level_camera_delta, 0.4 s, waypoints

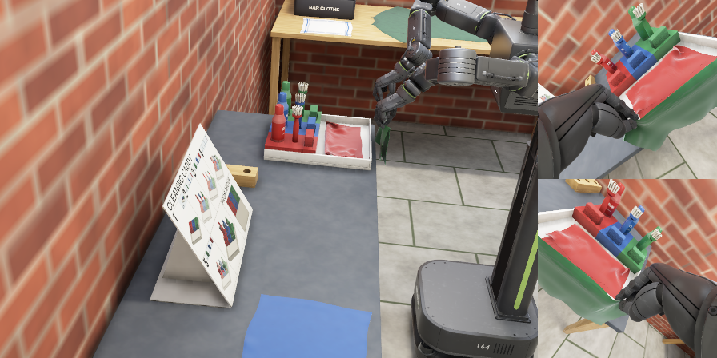R 437 861 2061, 0 100 0, -99 0 13, 0, tips 12 33 102, 21 40 105, 5 44 102, -9 36 47, -18 35 43. L 411 860 1870, 0 100 0, 99 0 -13, 0, tips 14 -36 103, 21 -43 106, 4 -42 103, -9 -36 47, -19 -35 43. Base. Camera 996, 2 50 87, 100 -4 0

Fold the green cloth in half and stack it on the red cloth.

R474539504500501500500t504522489i493486493m500493496r500500499l500500500 L475540503500500500500t503474486i494517492m500509494r500500501l500500500 B500500500
